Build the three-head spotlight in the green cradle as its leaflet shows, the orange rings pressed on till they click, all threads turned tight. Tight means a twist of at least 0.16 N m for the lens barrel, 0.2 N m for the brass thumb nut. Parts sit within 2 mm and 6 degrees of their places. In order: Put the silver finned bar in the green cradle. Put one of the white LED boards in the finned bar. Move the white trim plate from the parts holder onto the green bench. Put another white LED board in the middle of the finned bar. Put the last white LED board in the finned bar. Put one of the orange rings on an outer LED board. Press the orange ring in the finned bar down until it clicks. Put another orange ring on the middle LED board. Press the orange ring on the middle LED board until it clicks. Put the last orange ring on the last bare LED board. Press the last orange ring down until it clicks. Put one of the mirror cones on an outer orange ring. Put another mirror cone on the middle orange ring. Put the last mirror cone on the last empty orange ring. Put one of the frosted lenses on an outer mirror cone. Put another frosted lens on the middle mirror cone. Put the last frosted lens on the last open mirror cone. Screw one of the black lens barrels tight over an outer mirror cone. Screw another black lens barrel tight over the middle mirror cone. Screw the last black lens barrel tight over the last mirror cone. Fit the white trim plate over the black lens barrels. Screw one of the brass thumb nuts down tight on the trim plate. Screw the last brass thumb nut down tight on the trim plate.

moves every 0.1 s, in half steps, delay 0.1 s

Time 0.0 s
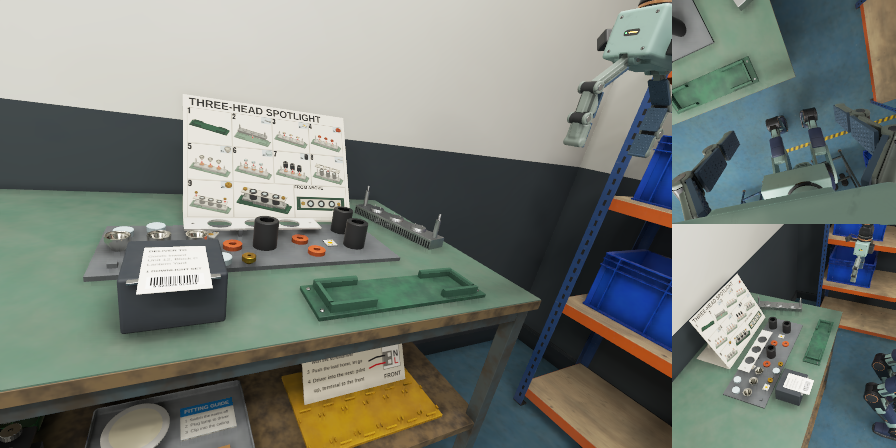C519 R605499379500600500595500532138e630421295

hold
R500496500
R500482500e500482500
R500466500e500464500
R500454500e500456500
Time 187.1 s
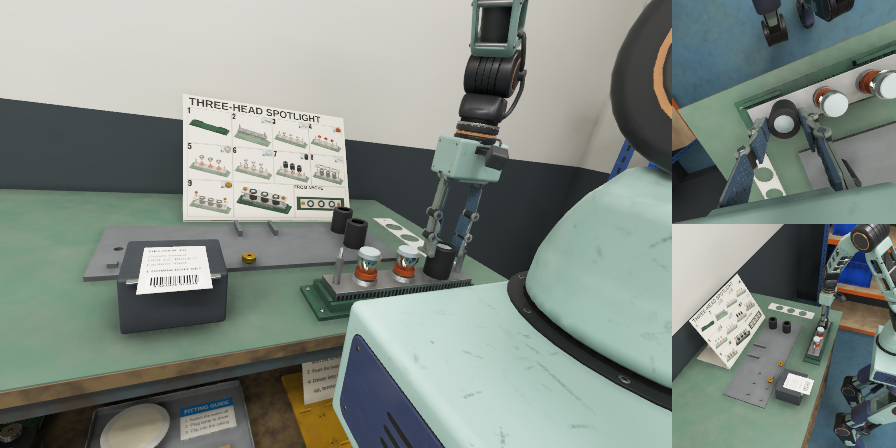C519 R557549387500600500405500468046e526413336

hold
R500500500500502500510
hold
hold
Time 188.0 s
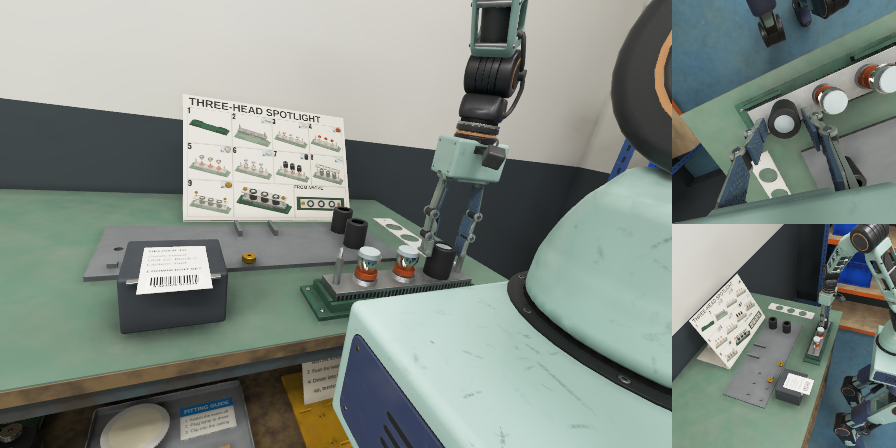C519 R557549387500600500404500474057e526414336

R487456515500476500500
R476470530500454500500
R470486541499438499500
R468496545499432501500
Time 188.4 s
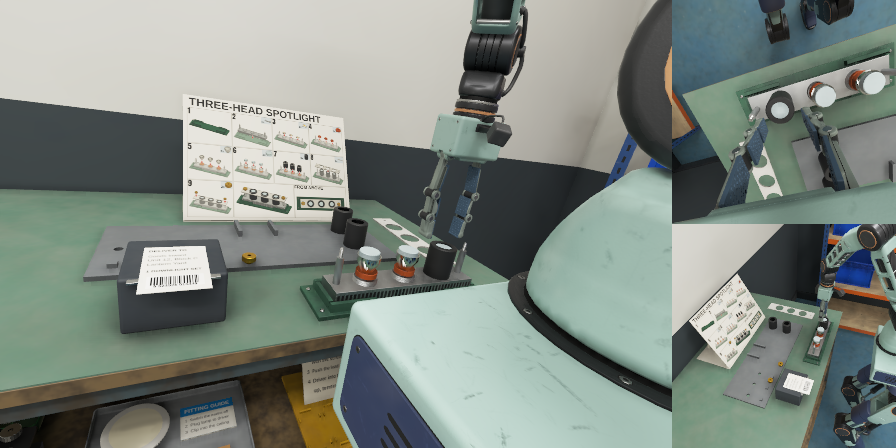C519 R555541389500600501408500461056e527410331

R467500547499430501500
R467500547500428500500
R464500546501428501500
R464500549501428501500
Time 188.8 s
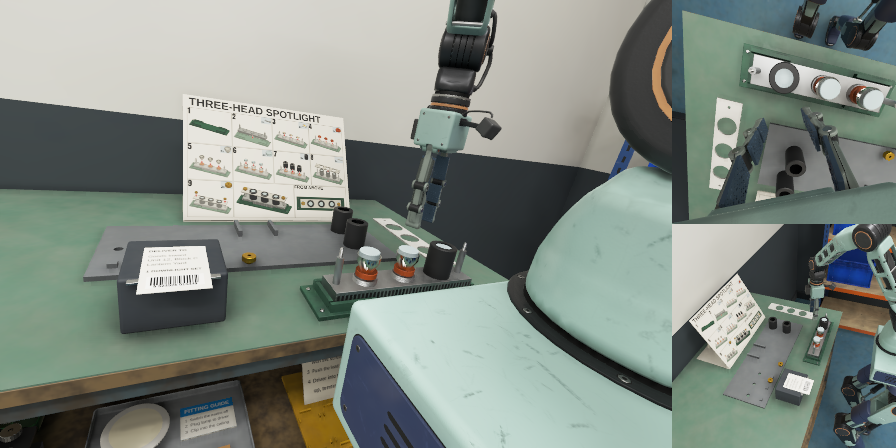C519 R547539400500600500445500417057e527413336

R465502548500430500500
R465500545500430500503
R465500548501430501500
R467500547501430501500
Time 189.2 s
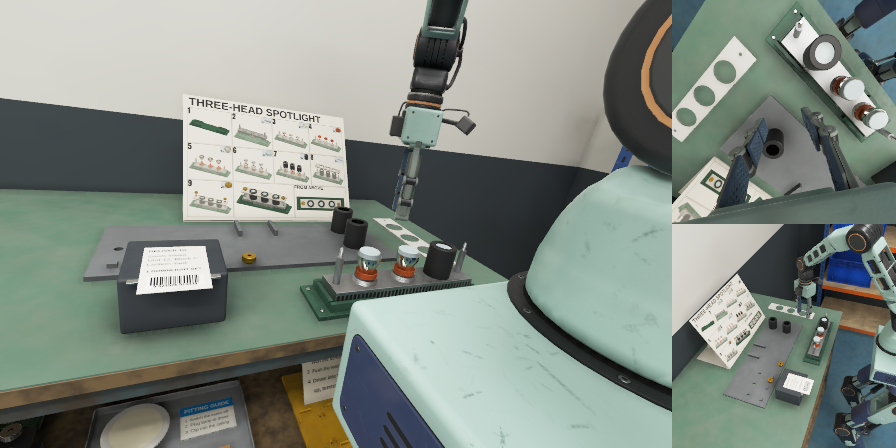C519 R539540410500600499497499400058e527417342

R465502545500428500500
R465500548501430501500
R465500548501430501500
R465500548501428501500
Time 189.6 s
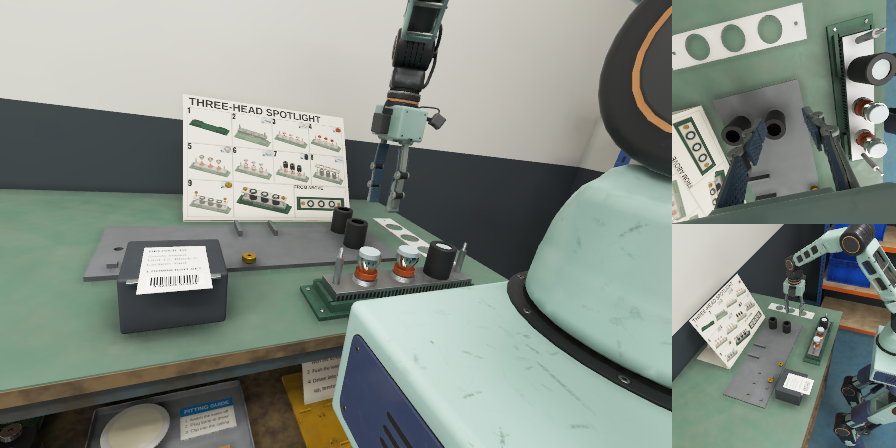C519 R531540421500600500549500413060e528421348

R464500546500428500500
R465500548500428500500
R464502546501430501500
R465502545501430501500
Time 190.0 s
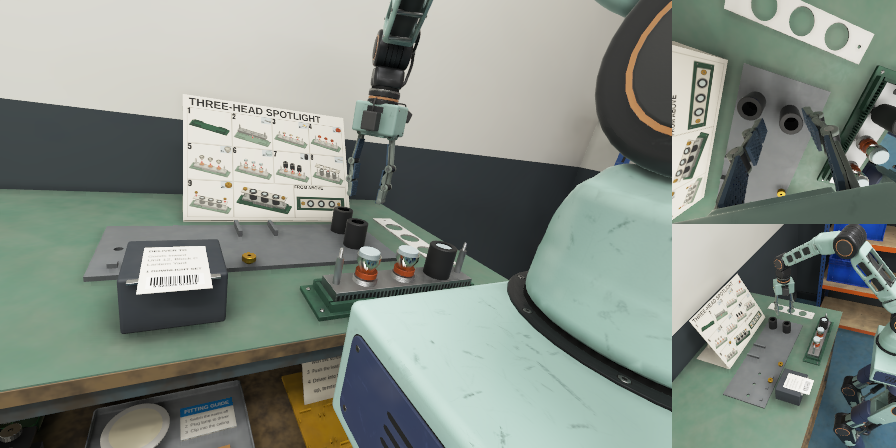C519 R523539431500600499588499452060e529427355

R465506545501432501500
R470512541500440500500
R480524526500462500500
R491534511501484501500
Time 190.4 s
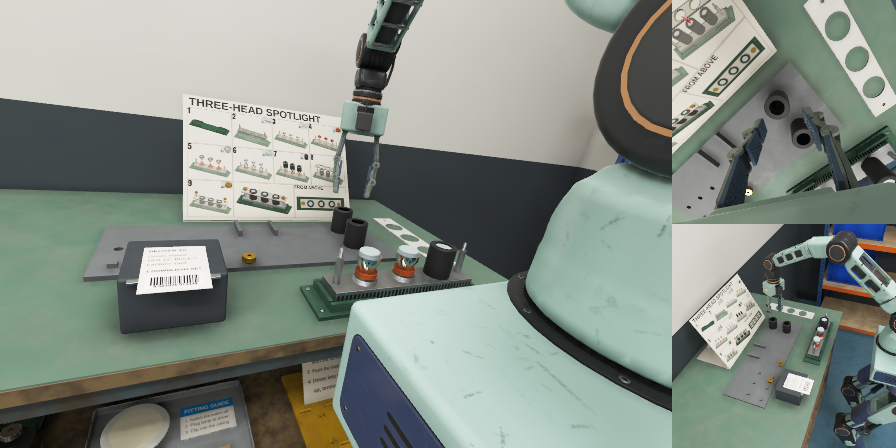C519 R516541441500600499600500501060e530435362

R499524501
hold
hold
R500500500500500500500
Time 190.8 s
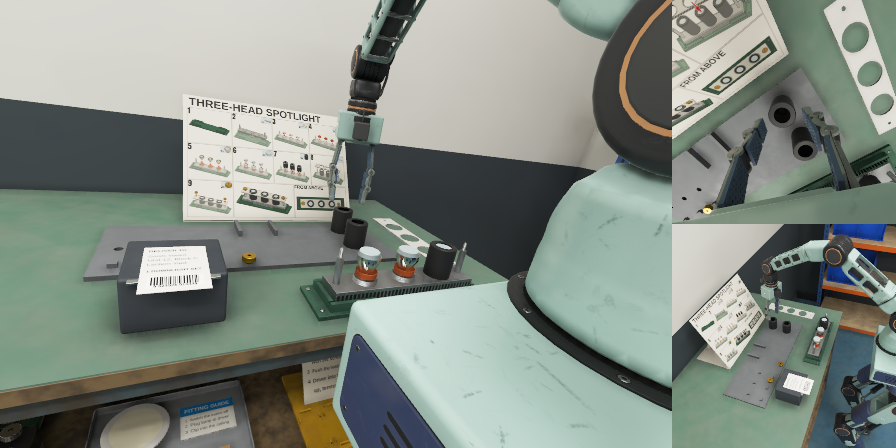C519 R515545442500600500600500508060e530438364

hold
R499510499500498500500
R496528498
R494542500500498500500
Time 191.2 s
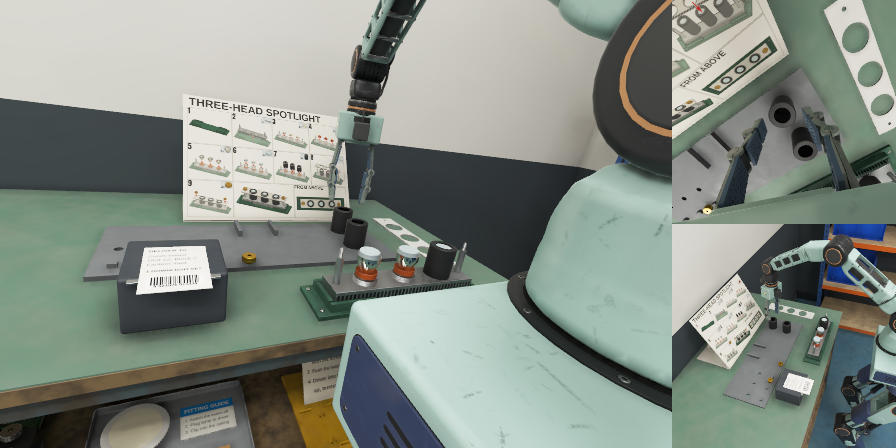C519 R514546442500600500600500509059e530438364

R497544500
R500532500
hold
hold
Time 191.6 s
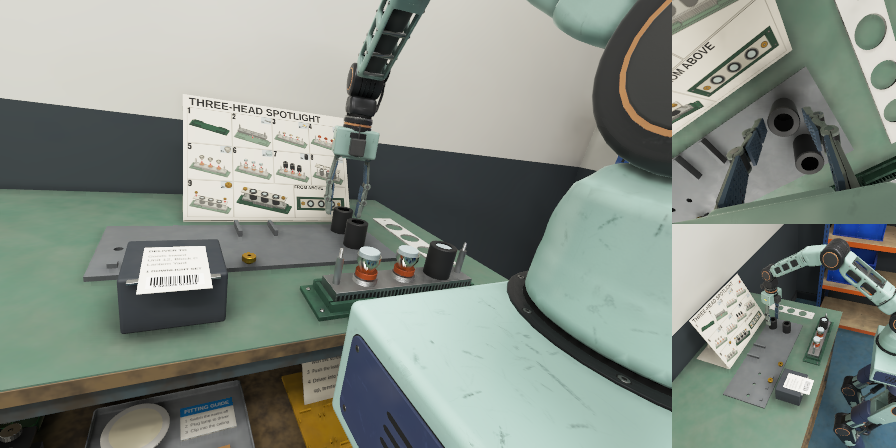C519 R514555442500600500600500510060e529442367

R500498500500500500480
R500500500
hold
hold
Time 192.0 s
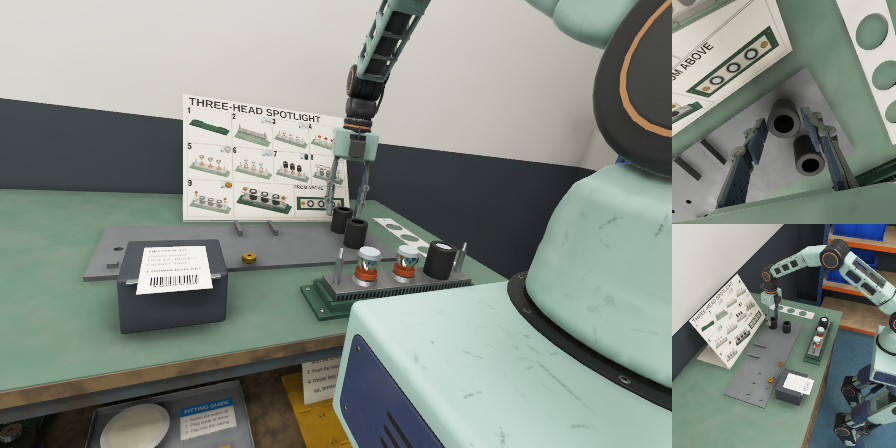C519 R514555442500600500600500510056e529442367

hold
hold
R500500500500500500492
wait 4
R500474500
R500446500
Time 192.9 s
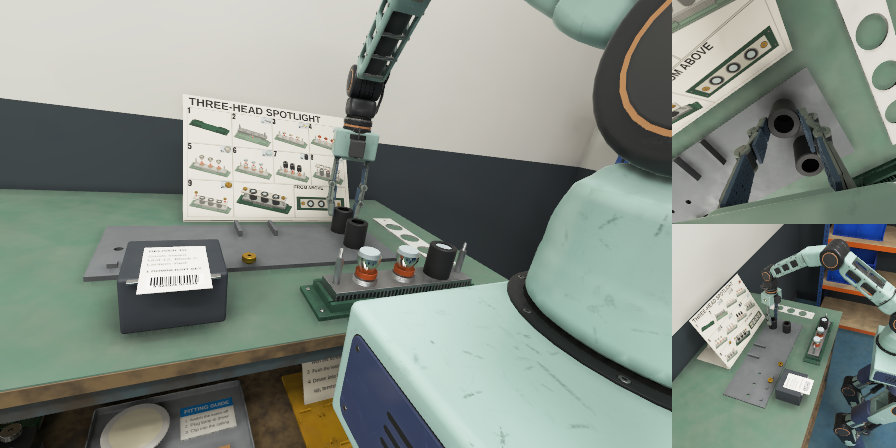C519 R514555442500600500600500510046e529442367

R500414500
R502402496500494500500
R507412480500472500500
R513438464499448499500
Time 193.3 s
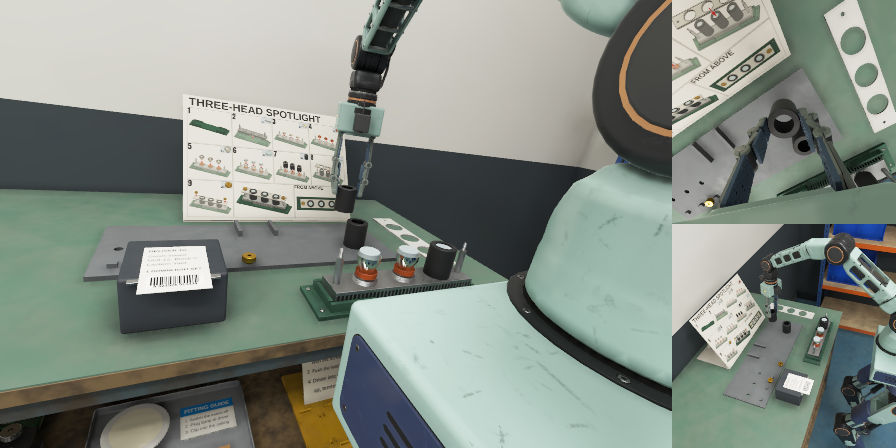C519 R514538442500600500599500511046e530435362

R521468454499430499500
R522490447497420500500
R524500443497418500500
R522500444499416501500
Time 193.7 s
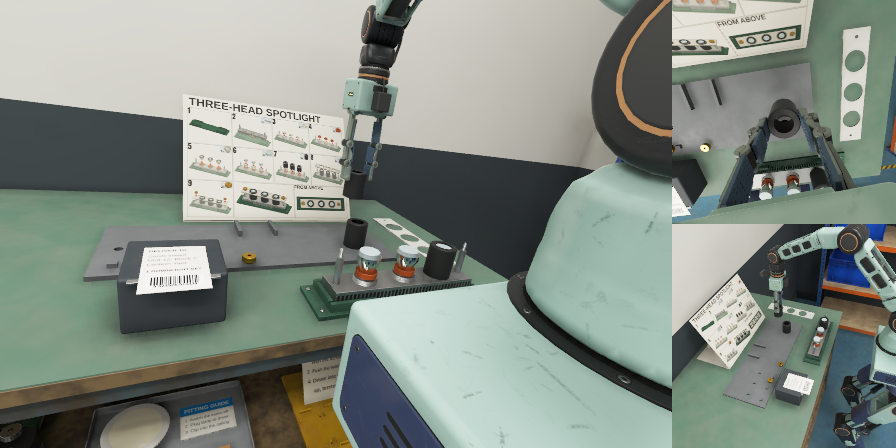C519 R518530432500600500582500558046e537424354

R523498442499414501500
R523498442499416499500
R522500444499416499500
R522500444499414499500
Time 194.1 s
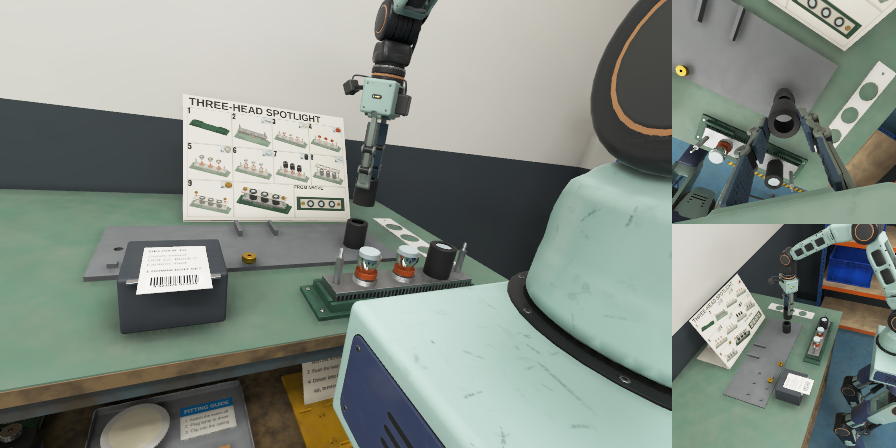C519 R523530419500600501531499595046e544416346

R524498443499416501500
R523498442499416501500
R522500444499416499500
R522500444499416499500
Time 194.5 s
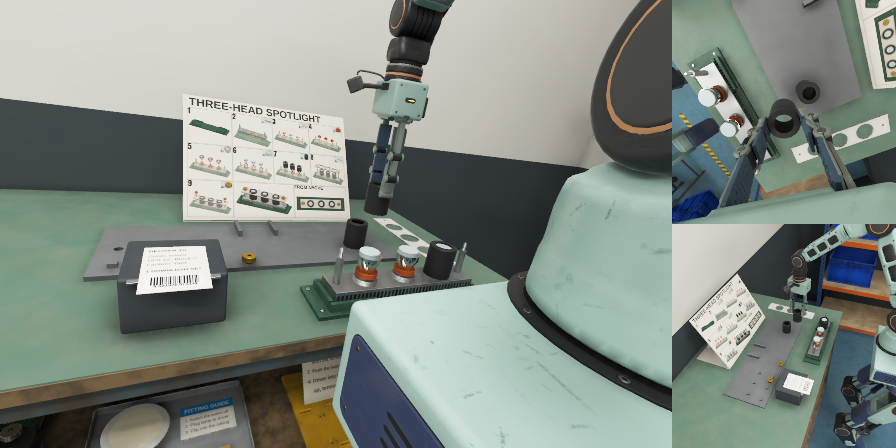C519 R528530407500600501467499594046e551410338

R523500442497416500500
R523500442499416501500
R524500443500414500500
R522498444499414499500
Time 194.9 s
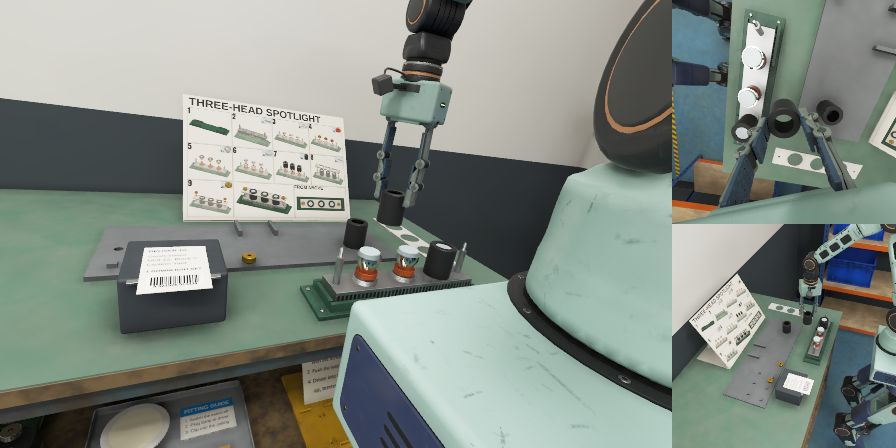C519 R533530394500600501417500556046e556406329

R522498444497416500500
R522500447499420501500
R517506460500440500500
R510512475499464499500e519500494
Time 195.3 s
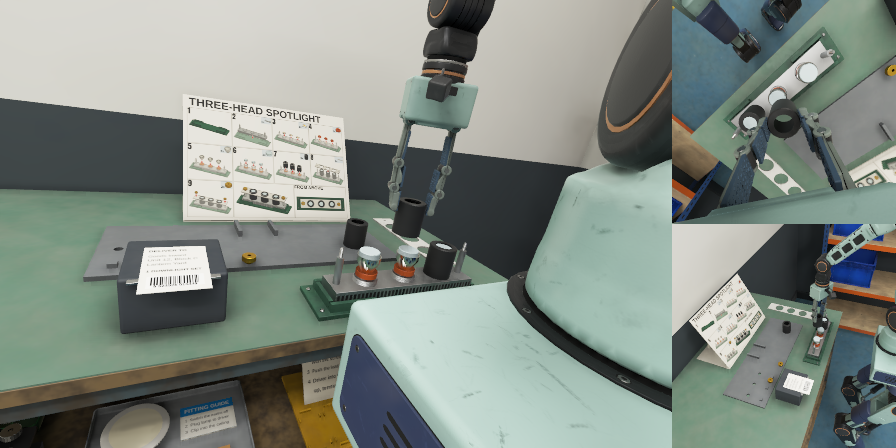C519 R538530384500600501400500502046e558402319

R503508489497480500500e528504504
R502502496
hold
R500500500
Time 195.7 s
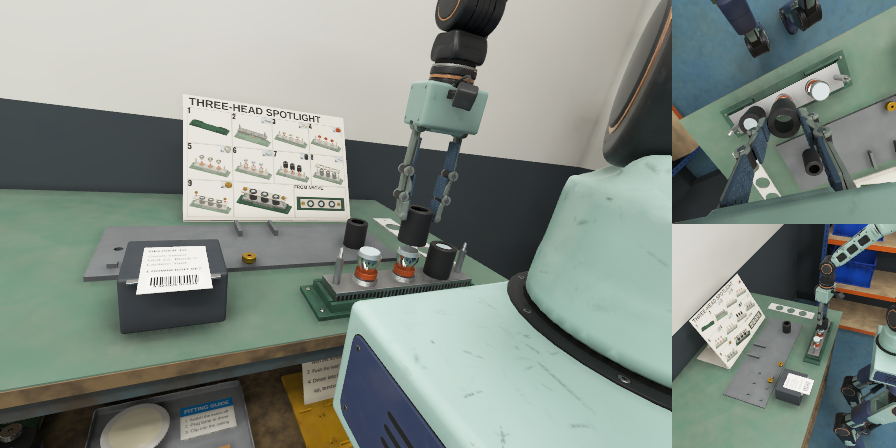C519 R540532379500600500403500477046e561402318

hold
R500504500
R500508500501500499500
R500510500503500500500
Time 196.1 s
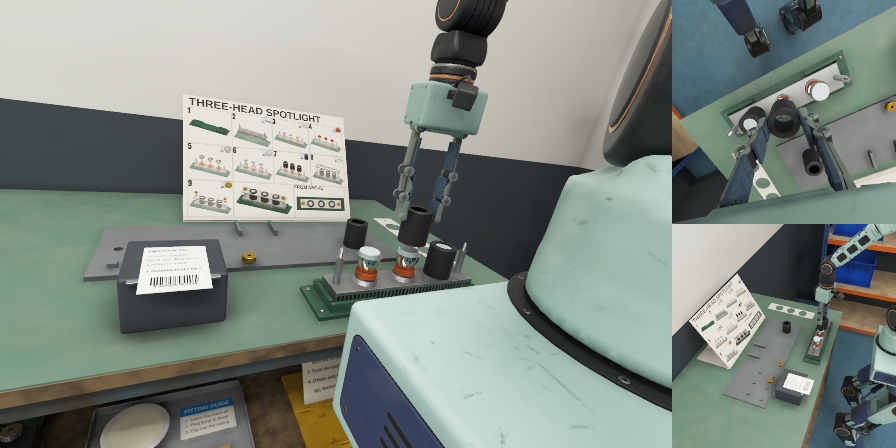C519 R540532379500600500403500477046e561402318

R499510499
R500510500
R500512500
R500512500
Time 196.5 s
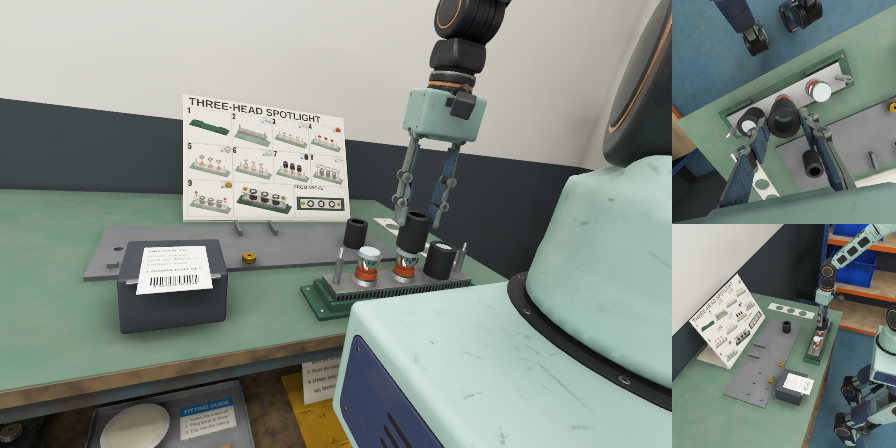C519 R540534379500600501403500477046e562403319

R500510500
R500510500
R500510500
R500512500
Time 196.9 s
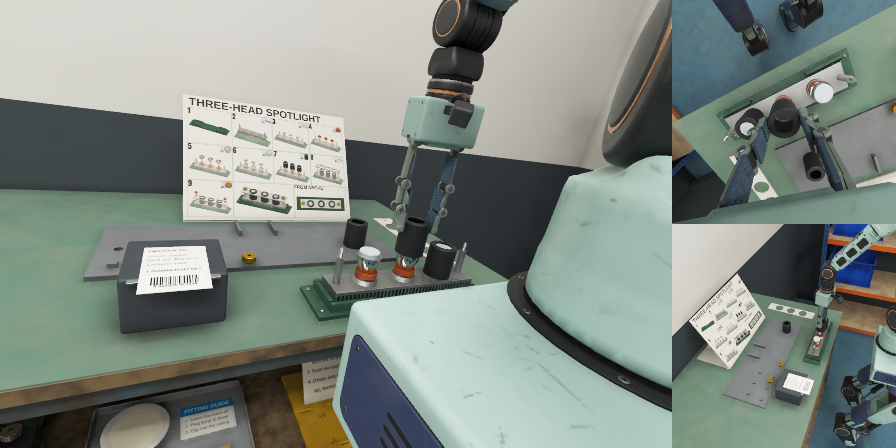C519 R540537379500600501403500477046e562403321

R500512500
R500510500
R500510500
R500510500
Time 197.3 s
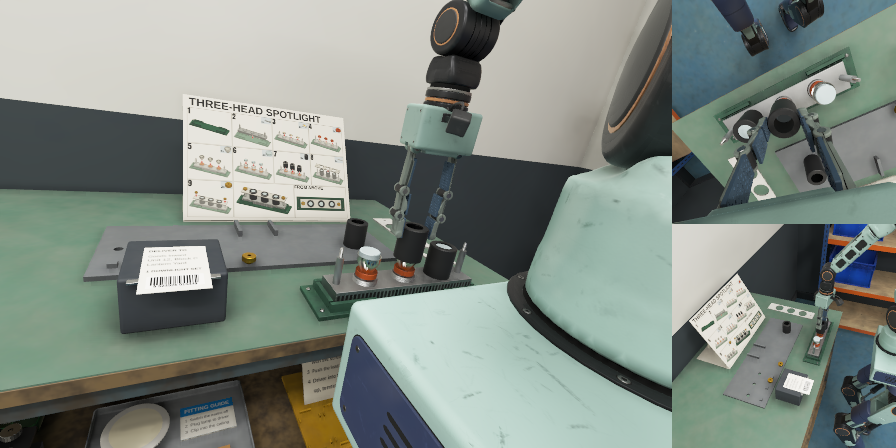C519 R540539379500600501403500477046e563404324

R500510500
R500512500
R500512500
R500510500
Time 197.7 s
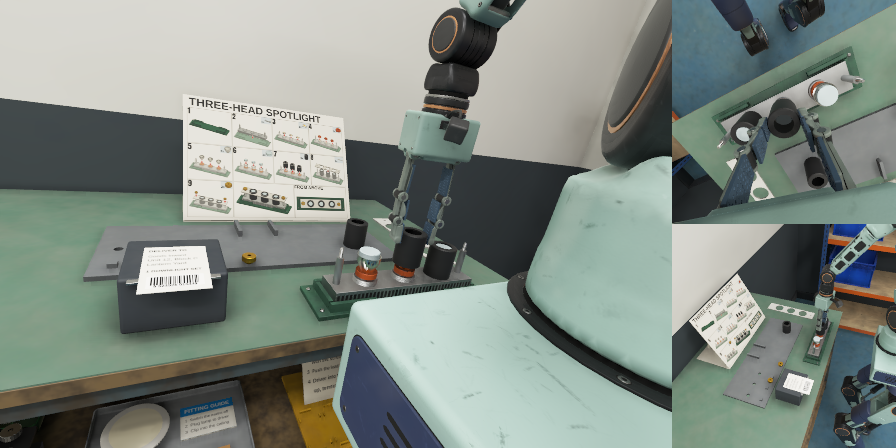C519 R540542379500600501403500477046e563405326

R500510500
R500510500
R500510500
R500512500
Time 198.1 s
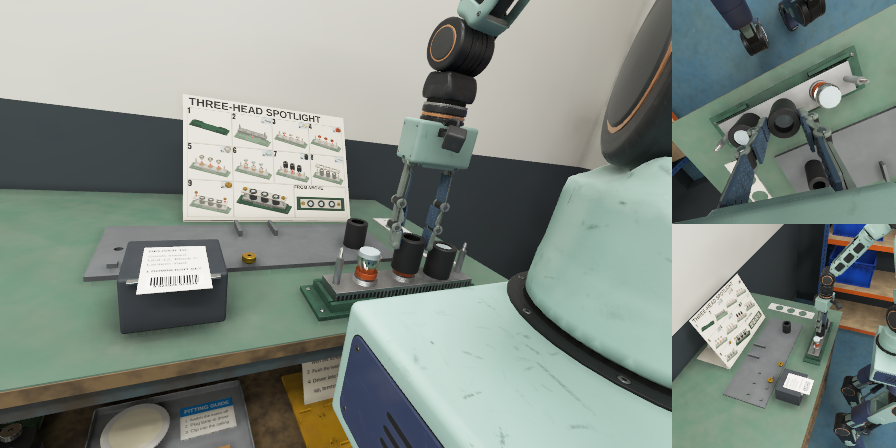C519 R540544379500600501403500477046e564406328

R500512500
R500510500
R500510500
R500510500
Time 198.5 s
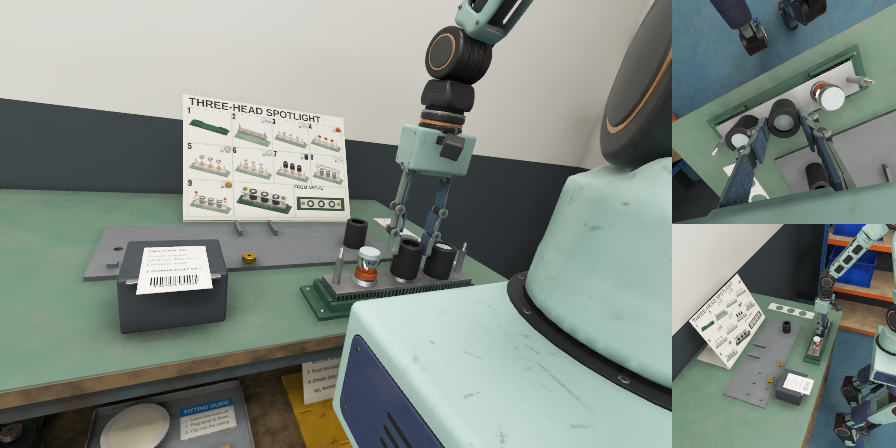C519 R540547379500600501403500477046e564407330

R500500500
hold
hold
hold
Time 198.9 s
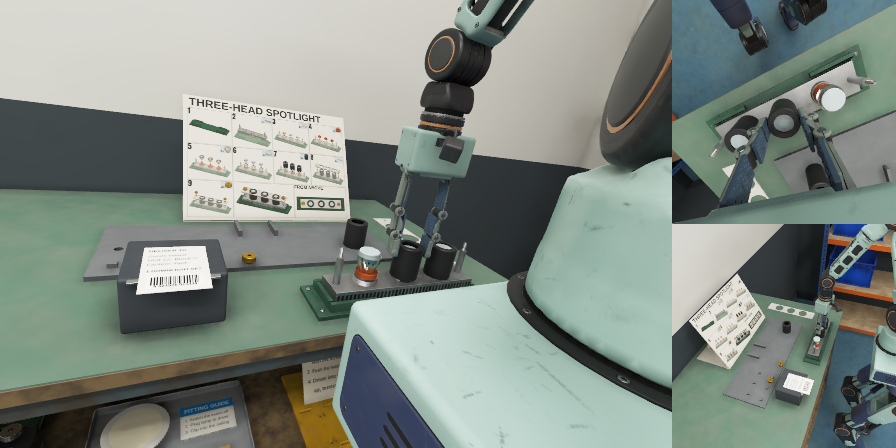C519 R540547379500600501403500477046e564407331

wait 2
R500500500500502500500
R500500500500522500500
R500500500500548500500
R500500500500568500500
R500500500501582501500
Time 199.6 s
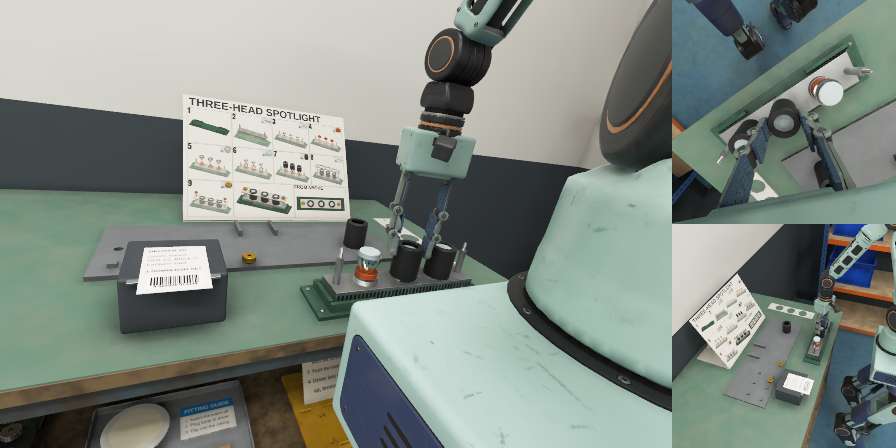C519 R540547379500600501401500489046e562407331

R500500500501590501500
R500500500501592501500
R500500500500590503500
R500500500500590503500
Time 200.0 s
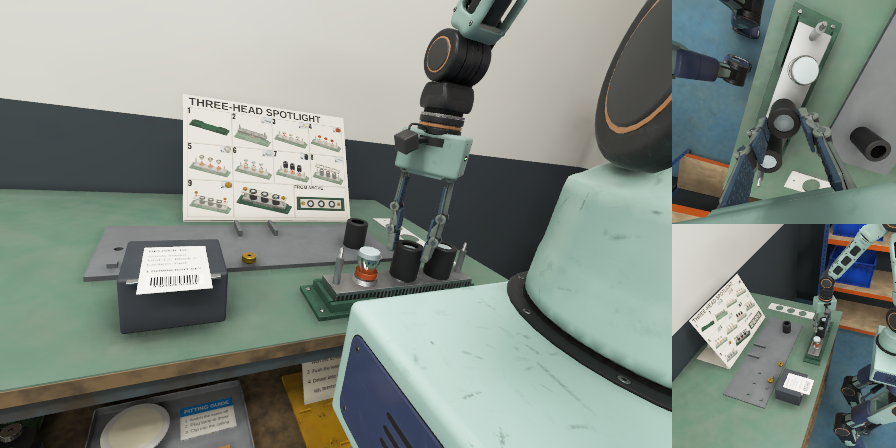C519 R540548379500600502418499557046e557406330

R500500500501590501500
R500500500501590501500
R499500501501590501500
R499500501501590501500
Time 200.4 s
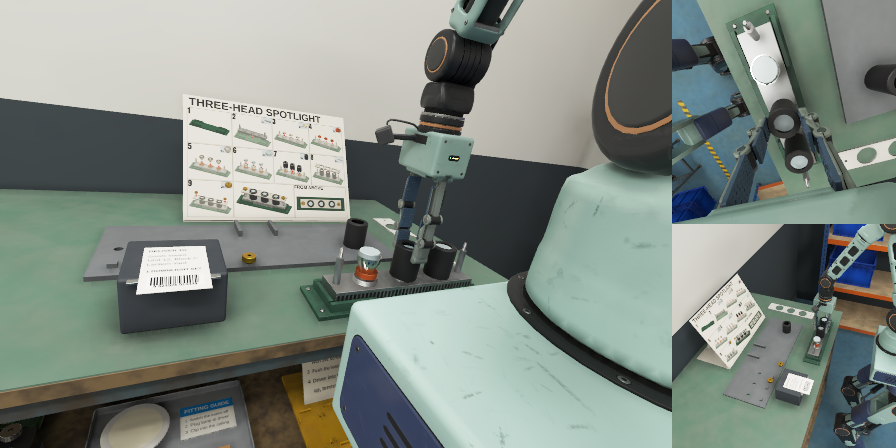C519 R540548379500600501474499596046e553406329

R500500503501592501500
R500500503500590503500
R500500503500590503500
R500500503500590500500
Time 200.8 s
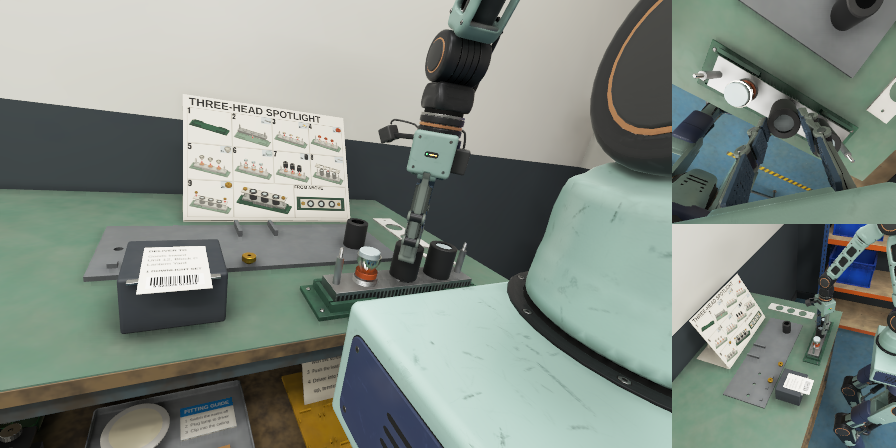C519 R540548379500600501542499591046e549406329

R500500503500592500500
R501500501500592503500
R501500501500590503500
R501500501501590501500
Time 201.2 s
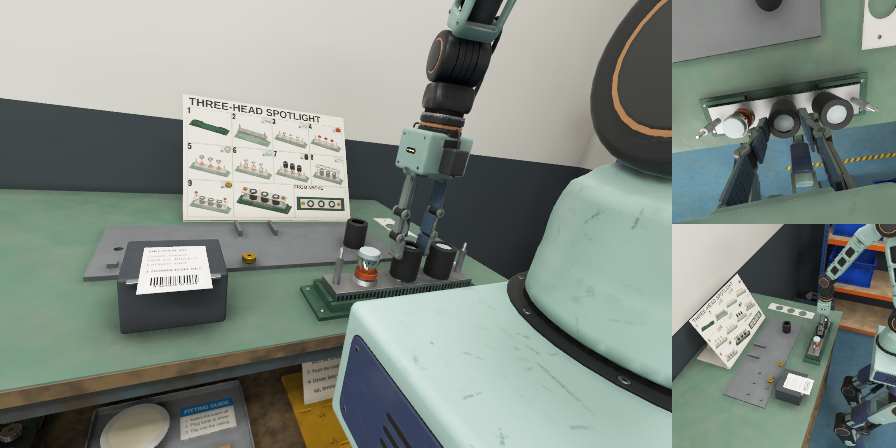C519 R540548379499600501590500543046e546406328

R501500501501590501500
R501500501501590501500
R501500501501590501500
R501500501500592503500
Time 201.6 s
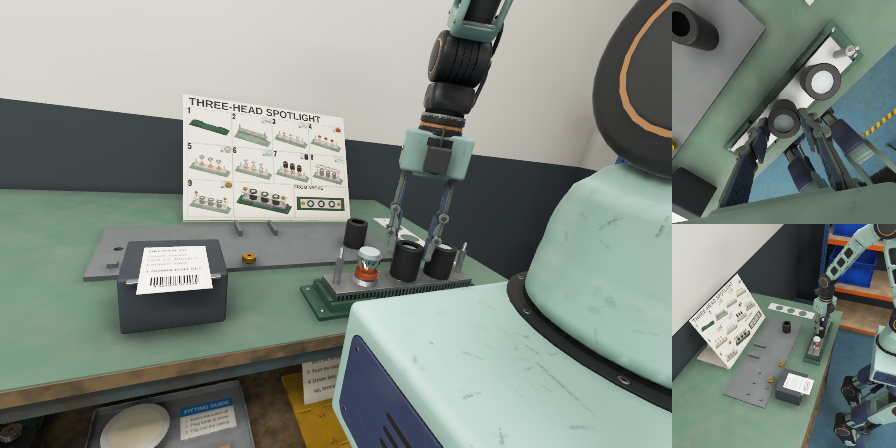C519 R540548378499600502597501476046e541406327

R501500501500590503500
R500500500501590501500
R500500500501592501500
R503500500501592501500
